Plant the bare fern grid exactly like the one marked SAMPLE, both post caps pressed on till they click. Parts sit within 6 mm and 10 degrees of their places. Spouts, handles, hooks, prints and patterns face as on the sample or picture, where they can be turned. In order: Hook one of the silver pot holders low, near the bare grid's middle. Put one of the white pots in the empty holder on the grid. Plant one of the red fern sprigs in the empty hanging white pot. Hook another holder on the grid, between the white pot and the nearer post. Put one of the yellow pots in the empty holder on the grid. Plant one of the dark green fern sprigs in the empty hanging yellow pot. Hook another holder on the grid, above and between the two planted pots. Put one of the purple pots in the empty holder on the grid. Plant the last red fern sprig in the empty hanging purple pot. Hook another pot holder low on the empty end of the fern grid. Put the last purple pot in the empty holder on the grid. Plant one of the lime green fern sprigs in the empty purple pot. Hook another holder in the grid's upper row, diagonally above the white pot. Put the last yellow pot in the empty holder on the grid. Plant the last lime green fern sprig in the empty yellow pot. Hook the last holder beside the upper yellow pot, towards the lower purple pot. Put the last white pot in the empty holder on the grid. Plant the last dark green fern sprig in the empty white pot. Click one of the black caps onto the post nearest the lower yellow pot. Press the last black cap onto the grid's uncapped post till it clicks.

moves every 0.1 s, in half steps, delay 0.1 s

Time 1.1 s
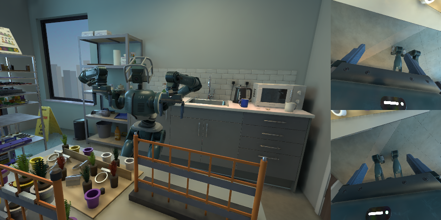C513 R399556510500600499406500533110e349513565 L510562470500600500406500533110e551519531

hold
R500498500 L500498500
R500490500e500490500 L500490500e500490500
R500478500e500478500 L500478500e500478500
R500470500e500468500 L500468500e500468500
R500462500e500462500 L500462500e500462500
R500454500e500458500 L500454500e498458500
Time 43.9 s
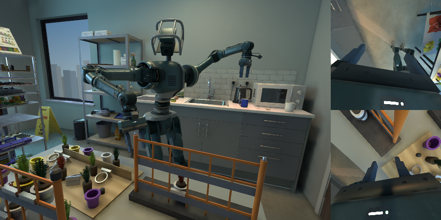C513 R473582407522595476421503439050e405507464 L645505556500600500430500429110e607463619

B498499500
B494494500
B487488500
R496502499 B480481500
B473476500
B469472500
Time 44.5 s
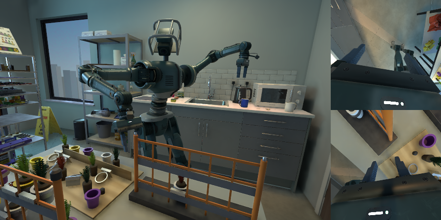C513 R466582407522595476421503439050e397507464 L638505556500600500430500429110e600463619

B466469500
B463467501
B462466501
B463466500
B465468500
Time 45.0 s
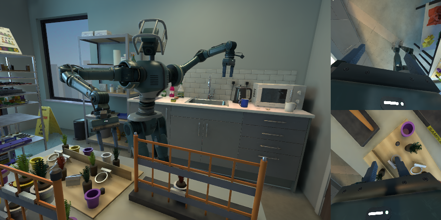C513 R437582408522595476421503439050e366507465 L609505558500600500430500429110e569463621

B468471500
B472475500
B477480500
B484485500
B491491500
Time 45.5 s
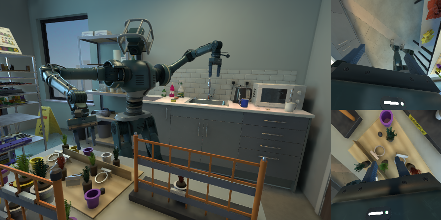C513 R416582409522595476421504439050e347507466 L588505559500600500430500429110e549463622

B497496500
B501494500
B502486500
B503478500
B503476500
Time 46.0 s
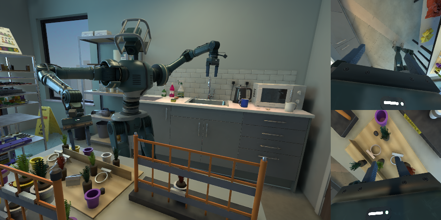C513 R413581407522595476421503439050e344507464 L585505557500600500430500429110e547463619

B502479500
B501486500
hold
hold
hold
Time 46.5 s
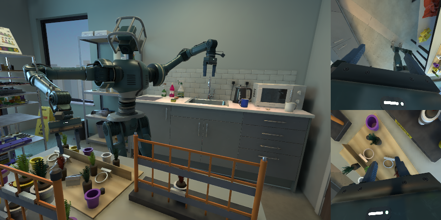C513 R406582399522595477421504439050e338507457 L579505549500600500430500429110e541463612

hold
hold
R481502506500488498467
R458504513501474494500
R435506520500460490500
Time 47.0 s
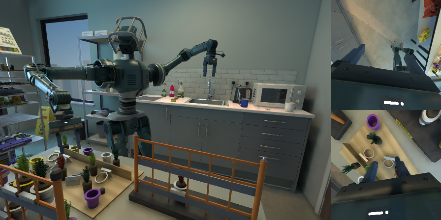C513 R404582401525594478425504434044e336506461 L579505549500600500430500429110e541463612

R418508526499448486500e466508569
R412516527497444484500e468516570
R414522527492444483500e478534560
R414536527490442482500e486542548
R416552526487440478500e496550529
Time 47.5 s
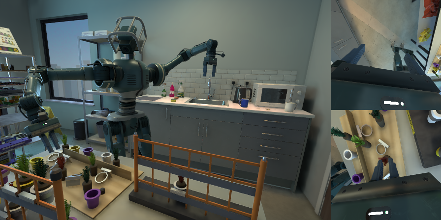C513 R381587408545589492465509407017e329513478 L579505549500600500430500429110e541463612

R427562524485446479500e503552516
R441568519484456481500e511558502
R460562513487470488500e513554495
R479548507492484493500
R490528502
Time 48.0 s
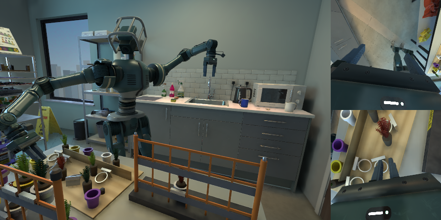C513 R366602413559580502503501400017e331525479 L579505549500600500430500429110e541463612

R496510501500498500500
hold
hold
hold
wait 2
R500522502
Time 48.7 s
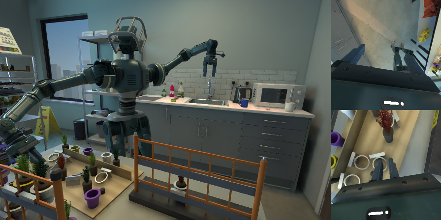C513 R364606413560580504506500400017e332527478 L579505549500600500430500429110e541463612

R503544503498500500500
R505552503e514536497
R505548503e517546503
R506536501e518546506
R506524501e514536507
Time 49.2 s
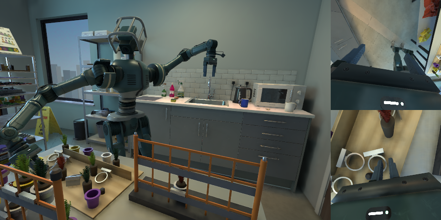C513 R366618414560580503507499400017e336537478 L579505549500600500430500429110e541463612

R504512501e507518505
Re502506502
hold
hold
R500500500500500500483
hold
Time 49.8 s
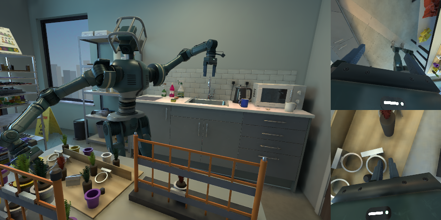C513 R366619414560580503507499400017e337540479 L579505549500600500430500429110e541463612

hold
hold
hold
hold
R500478500e495496507
R502456502e487486517
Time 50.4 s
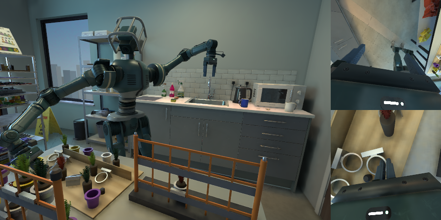C513 R366619414560580503507499400005e336539480 L579505549500600500430500429110e541463612

R513444514505504503500
R530440524509510506500
R550430534512520510500
R566424539515526513500
R579424534517532515500e482452520
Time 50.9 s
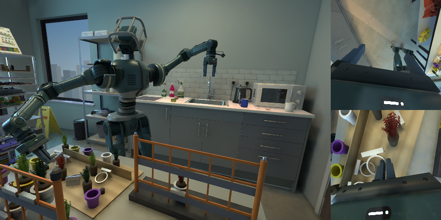C513 R374602420555584502495506400005e329527488 L579505549500600500430500429110e541463612

R589426524517538515500e489456498
R597432512517542515500e496460472
R603442503517546515500e506468443
R607456492516550517500e515474419
R609470485512554516500e531476397
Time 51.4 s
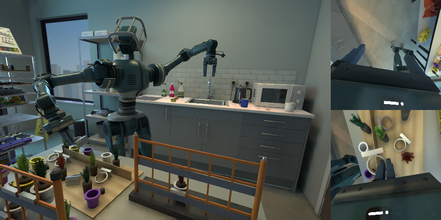C513 R397584424543590497461516409005e328519483 L579505549500600500430500429110e541463612

R612484480509556514500e552476379
R614498478509556514500e577462361
R611512474507558515500
R609522475505558513500
R611528474501556512500e641468386
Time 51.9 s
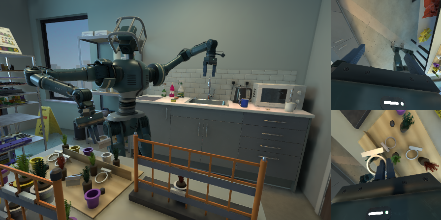C513 R428581418525596488419514443005e346509448 L579505549500600500430500429110e541463612

R611532474499556513500e654482406
R611532474498558511500
R609534473496558509500
R606536469491556508500
R605536465489554506500
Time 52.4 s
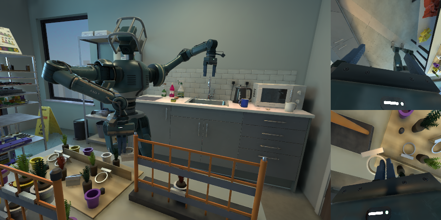C513 R462591410503597478400502498005e397506424 L579505549500600500430500429110e541463612

R594534460489552504500e636526506
R574530456489544504500
R549524459490532502500
R525520464494520499500
R510508478498510498500
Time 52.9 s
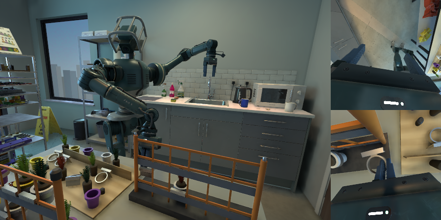C513 R482600400488595471407500536005e423514427 L579505549500600500430500429110e541463612

R502502491
hold
hold
hold
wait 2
R496504489498504500500
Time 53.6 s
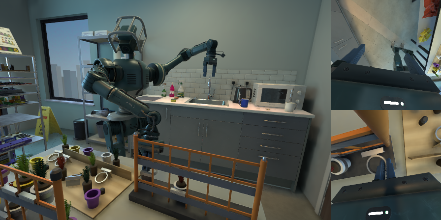C513 R483600398488595471408500539005e424514427 L579505549500600500430500429110e541463612

R493508479498506500500
R493510479
R492508483
R494508491
R497508497
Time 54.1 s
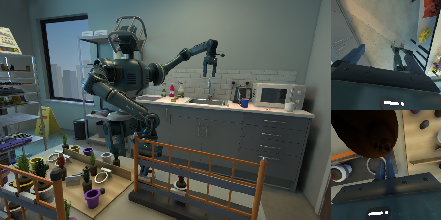C513 R481602393487595471409501541005e424516428 L579505549500600500430500429110e541463612

R499512496
R499514496
R498514498
R498510498
hold
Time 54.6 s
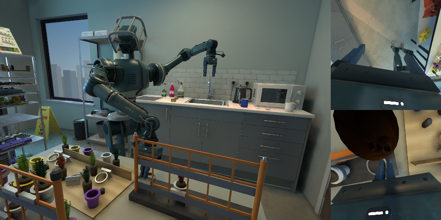C513 R481606393487595471409501541005e425518428 L579505549500600500430500429110e541463612

R500502498
hold
hold
R500502498500500500511
hold
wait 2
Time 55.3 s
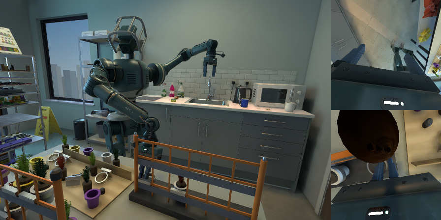C513 R481606393487595470409501541016e425518428 L579505549500600500430500429110e541463612

hold
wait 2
R501482506500500500540
R502464512500500500540
R493460516500502500540e488466490
R476464523500506500535e473468487
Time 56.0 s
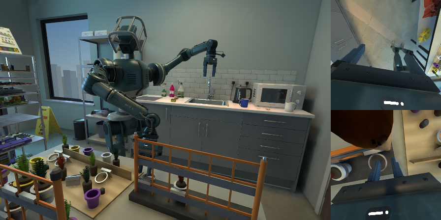C513 R481601395487595470409501541034e424516428 L579505549500600500430500429110e541463612

R455466530500508500500e452468486
R436466534500510500500e435474485
R416466536502514500500e414474488
R397468536504516499500e398476493 Le500500498
R391468534503518497500e388476503
